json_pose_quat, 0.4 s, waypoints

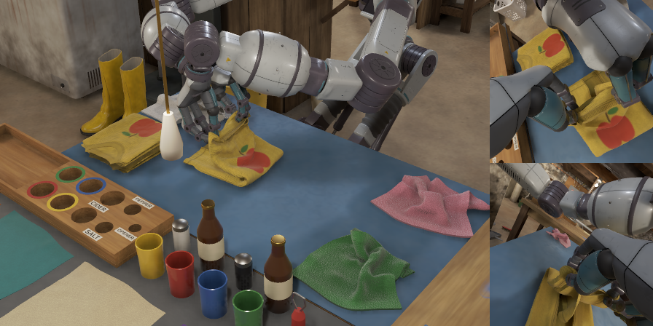R 724 247 911, -12 42 -90, -26 86 43, 0, tips 22 52 151, 31 70 154, 6 69 153. L 836 284 912, -13 42 -90, -26 86 44, 0, tips 23 -51 152, 31 -69 154, 6 -66 153. Base. Camera 1669 1528 1805, -50 -67 -55, -79 61 -3
{"right": {"position": [0.724, 0.247, 0.911], "rotation": [0.029, 0.139, -0.965, -0.221], "gripper": 0.000, "thumb": [0.022, 0.052, 0.151], "index": [0.031, 0.070, 0.154], "middle": [0.006, 0.069, 0.153]}, "left": {"position": [0.836, 0.284, 0.912], "rotation": [0.034, 0.141, -0.964, -0.223], "gripper": 0.000, "thumb": [0.023, -0.051, 0.152], "index": [0.031, -0.069, 0.154], "middle": [0.006, -0.066, 0.153]}, "base": [0.000, 0.000, 0.000]}

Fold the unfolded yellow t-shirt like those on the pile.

{"right": {"position": [0.730, 0.229, 0.883], "rotation": [0.035, 0.137, -0.960, -0.243], "thumb": [0.024, 0.071, 0.143], "index": [0.029, 0.054, 0.147], "middle": [0.006, 0.064, 0.151]}, "left": {"position": [0.843, 0.266, 0.885], "rotation": [0.038, 0.140, -0.958, -0.248], "thumb": [0.024, -0.072, 0.143], "index": [0.029, -0.052, 0.147], "middle": [0.007, -0.062, 0.151]}}
